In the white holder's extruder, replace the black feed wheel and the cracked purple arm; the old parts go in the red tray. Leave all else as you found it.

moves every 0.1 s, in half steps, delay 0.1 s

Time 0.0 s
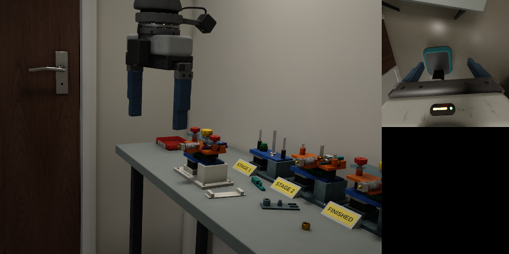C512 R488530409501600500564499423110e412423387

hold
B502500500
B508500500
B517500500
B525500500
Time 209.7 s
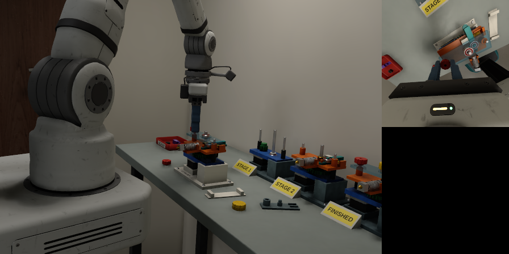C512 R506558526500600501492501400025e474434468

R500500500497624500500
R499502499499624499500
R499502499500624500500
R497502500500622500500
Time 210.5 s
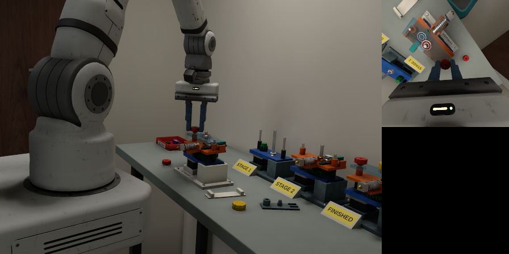C512 R506558526501600500403501523025e474434468

hold
hold
R500500500500500500500
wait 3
R500500500500500500510
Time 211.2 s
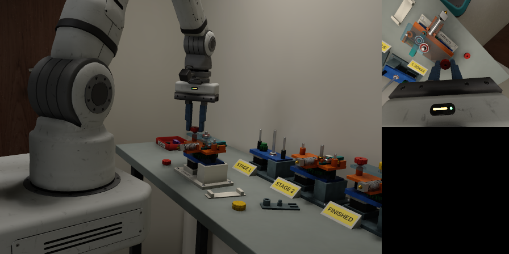C512 R506558526501600500404501529025e474434468

R500500500500500500508
hold
hold
R500500500500482500500
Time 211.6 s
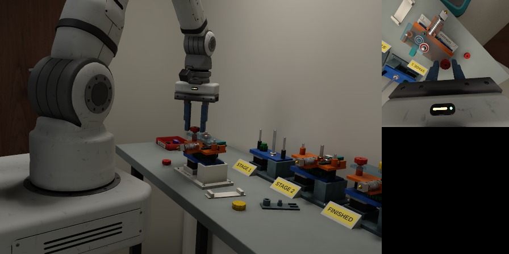C512 R506558526501600500404501529033e474434468

R499500501500438503500
R499500501500402503500
R500500500501388501500
R500500500501386501500
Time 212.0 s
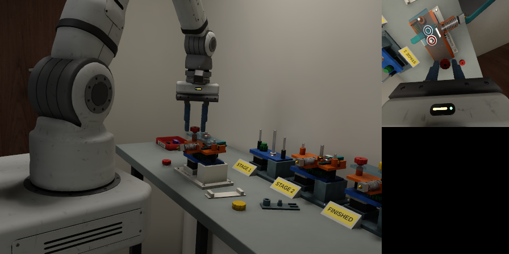C512 R506558526500600500402500481033e474434468

R500500500500384500500
R500500500500384500500
R500500500501384501500
R500498500501384501500
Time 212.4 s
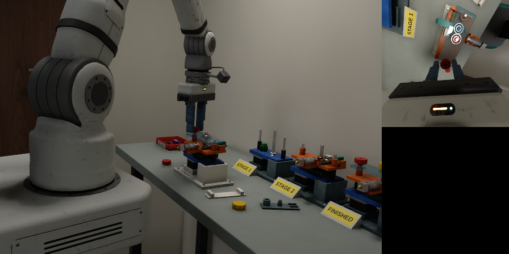C512 R505558526500600500449500414033e474434468

R500500500501384501500
R499500499500386500500
R499500499500386500500
R500498500501384501500
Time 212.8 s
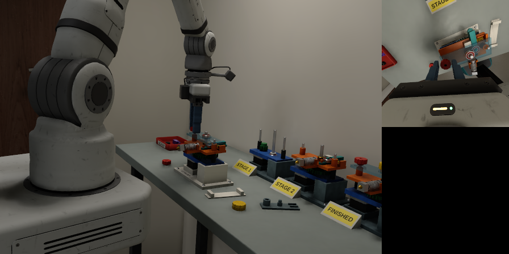C512 R505558526500600500529500404033e474434468

R500500500501384501500
R500500500500384500500
R500500500500384500500
R500498500500386500500
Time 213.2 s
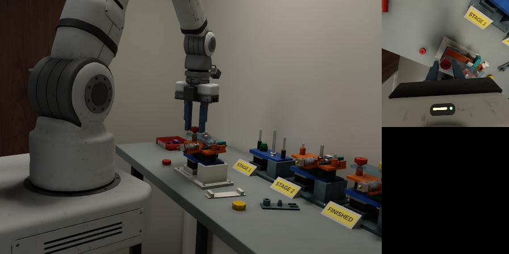C512 R505558526500600500595500468033e474434468

R501500499500386500500
R500500500500384500500
R500500500500384503500
R500500500500384503500
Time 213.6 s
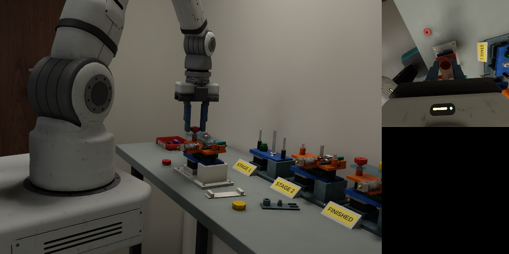C512 R506558526500600500592500540033e474434468

R500500500501386501500
R500500500501386499500
R500498500501384499500
R500498500501384501500
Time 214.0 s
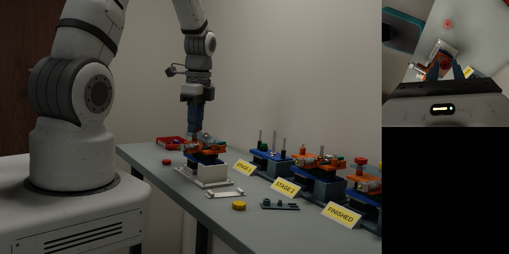C512 R506558526500600500522500598033e474434468

R500500500500384503500
R500500500500384500500
R500500500500384500500
R499500499501402501500
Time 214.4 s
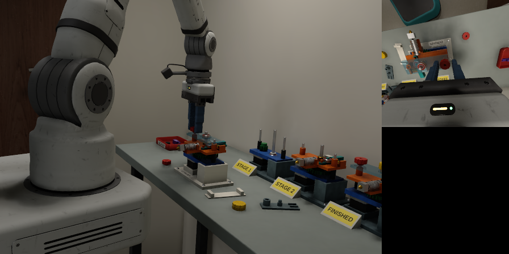C512 R506558526500600500451500587033e474434468

R500500500501446501500
hold
R500498500500498500500
R500500500500500500468
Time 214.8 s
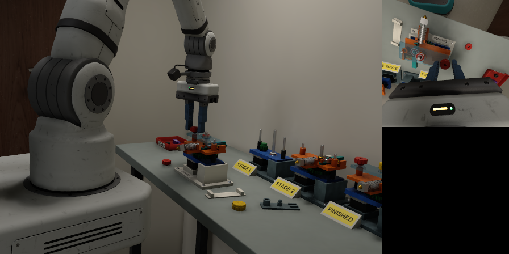C512 R506558526500600500424500565033e474434468

R500500500
hold
hold
hold
hold
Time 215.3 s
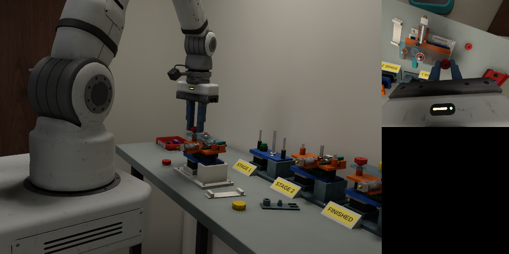C512 R506558526500600500424500565024e474434468

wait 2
R500500500499546499500
R500500500499592499500
R500500500499614499500
R500500500499616499500
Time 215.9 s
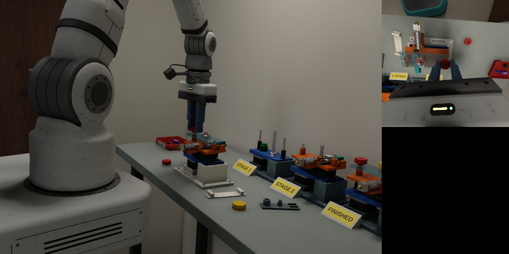C512 R506558526500600500449500586024e474434468

R499500499499614499500
R499498499499614499500
R500498500499616499500
R500498500497616500500
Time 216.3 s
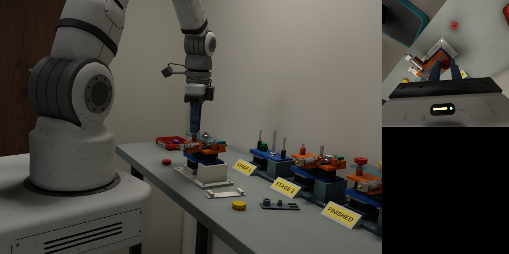C512 R506558526500600500529500596024e474434468

R500498500497614500500
R499498499499614499500
R499500499499616499500
R499500499500616500500
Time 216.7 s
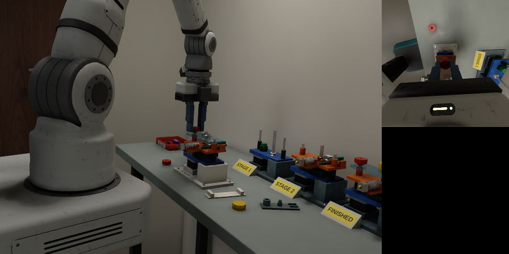C512 R506558526500600500590500543024e474434468

R500498500499614501500
R499498501499614501500
R499498501497616500500
R499500501499616499500
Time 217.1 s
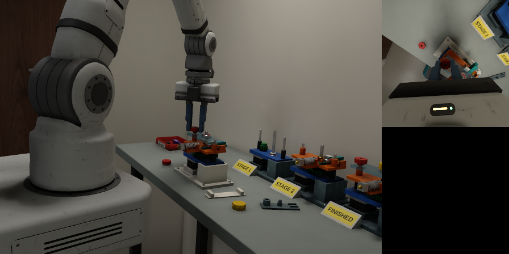C512 R506558526500600500593500462024e474434468

R499498501500614500500
R500498500500614500500
R500498500500616500500
R499498501500612500500
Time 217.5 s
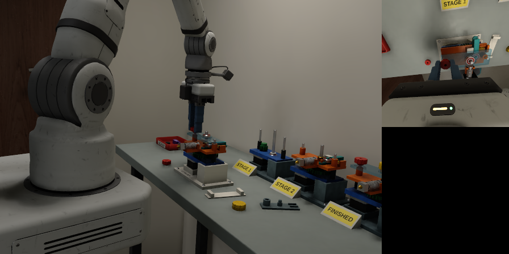C512 R506558526500600500534500406024e474434468

R499498501500592500500
R500498500500570500500
R500498500500560500500
R500498500500558500500
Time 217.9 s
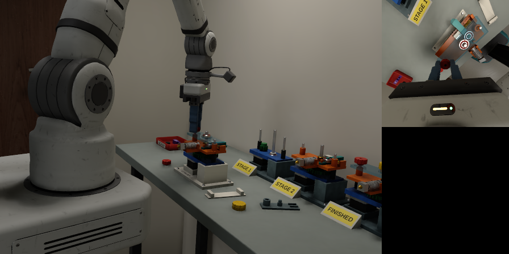C512 R506558526500600500468500405024e474434468

R497500500500558500500
R497500500500558500500
R500498500500558500500
R500498500500558500500
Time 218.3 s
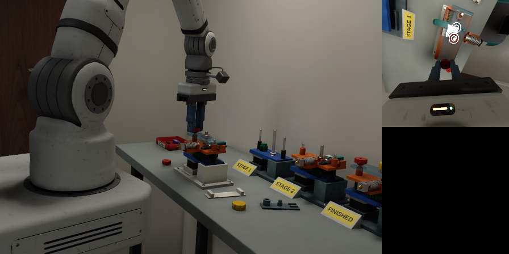C512 R506558526500600500432500427024e474434468

R500498500500558500500
R499498499499554499500
R499498499500542500500
R499498499500528500500
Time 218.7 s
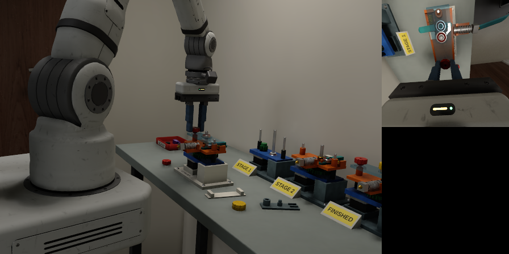C512 R506558526500600500408500460024e474434468

R500500500500500500500
hold
hold
hold
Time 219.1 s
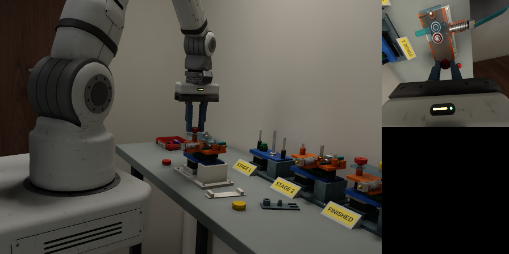C512 R506558526500600500406500467024e474434468

hold
R500498500500498500510
R500498500500500500509
hold
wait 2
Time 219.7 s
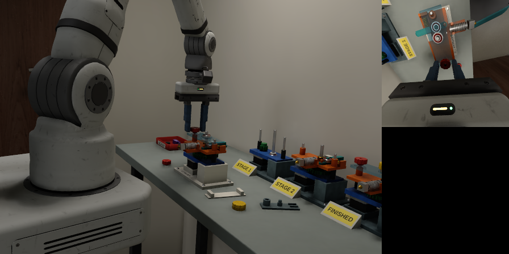C512 R506558526500600500406500467033e474434468

R497484500
R494460503500498500503
R477458516500496500500
R450478534500492500500
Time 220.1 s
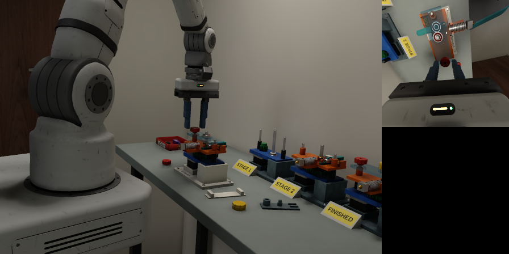C512 R505554526500600500406500466034e473433466

R439522544500492500500
R445570538500492500500
R455602531501494501500
R461608529501494501500
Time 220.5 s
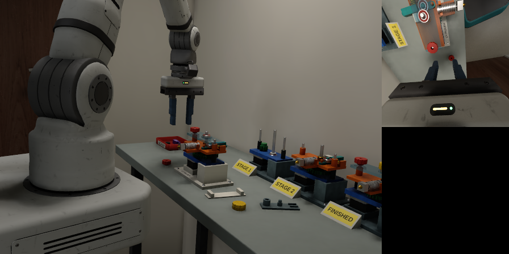C512 R494558533501600500408501461036e469435472

R467592523
R474572516500496500500
R487546510
R496520504
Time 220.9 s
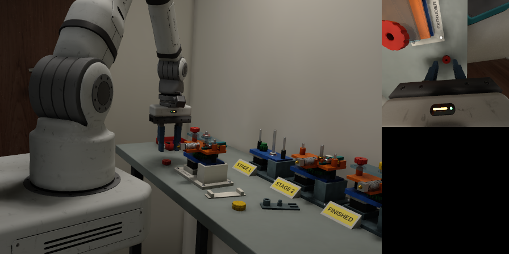C512 R487578538500600500409500458036e470444486

hold
R499498499
hold
hold
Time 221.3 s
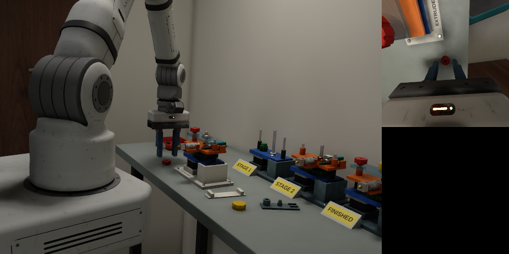C512 R486580539500600500409500458036e471446488

R499518501
R500534503
R500530503
R500514500
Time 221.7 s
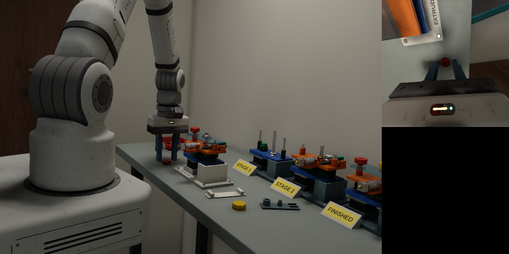C512 R486585540500600500409500458036e471448490

hold
hold
R500500500500502500464
hold
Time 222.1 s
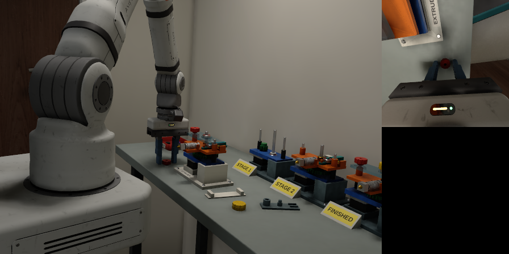C512 R486586539500600500409500458036e472449492

hold
hold
hold
hold
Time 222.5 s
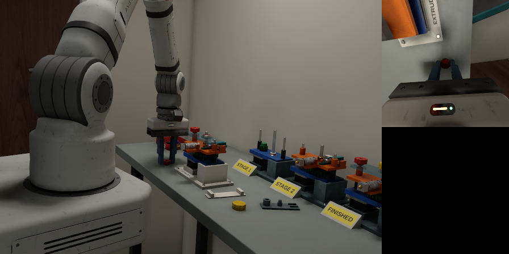C512 R486586539500600500409500458024e472449492

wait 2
R500484500
R500468500
R500452500
R501444499500494500500
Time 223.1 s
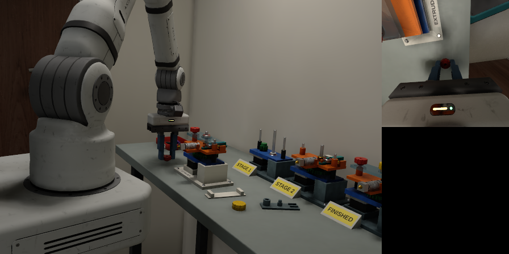C512 R486581539500600500409500458024e471447490

R509440492500466500500
R516440482500434500500
R519444476501412501500
R521446475501402501500
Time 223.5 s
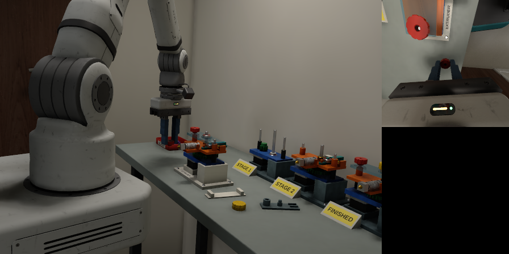C512 R489569537500600501427501432024e469440481

R522448474500398500500
R523448472499398499500
R523450472500398500500
R522454474500398500500
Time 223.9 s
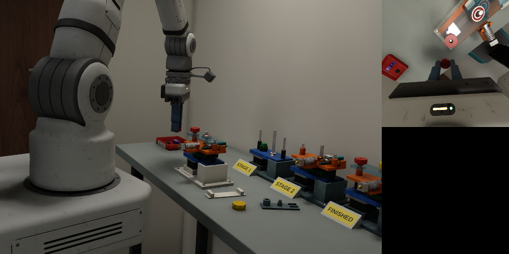C512 R493558531500600501491501400024e469434471

R522464474500398500500
R523476475500398500500
R523488475500398500500
R522494474500398500500
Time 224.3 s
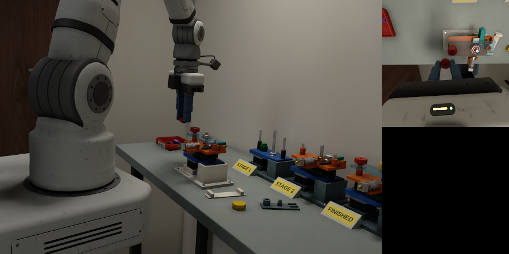C512 R498551526500600501561501421024e469431464

R522498474500398500500
R522498474500398500500
R522498474500398500500
R522500474500398500500
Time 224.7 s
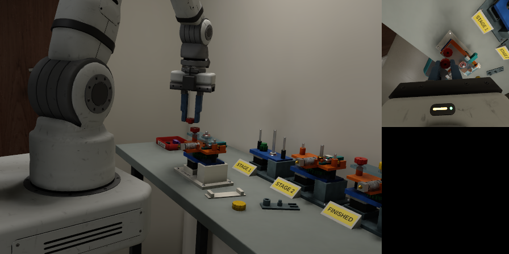C512 R503551520500600501598501483024e470430460

R522500474500398500500
R523500475501398499500
R522498474501398499500
R522498474500398500500
